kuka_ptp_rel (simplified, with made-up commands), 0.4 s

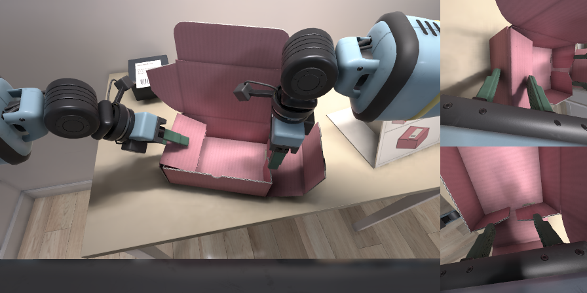R joints 118 34 -93 113 88 -87 -2, 448 -116 888, 1 1 -100, 99 -16 1, 67. L joints 111 53 -96 120 78 -41 53, 480 103 874, 25 -60 -76, -36 -79 50, 47. Torso joints 384. Base. Head 0 56. Camera 192 0 1275, 56 0 -83, 0 -100 0

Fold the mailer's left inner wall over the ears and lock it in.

R: PTP_REL {A1 0.06, A2 -0.01, A3 0.04, A4 -0.01, A5 0.05, A6 -0.05, A7 -0.01}
R: GRIP(67.6)
L: PTP_REL {A1 3.86, A2 -8.88, A3 -3.43, A4 2.04, A5 -15.33, A6 -16.37, A7 20.09}
L: GRIP(43.8)
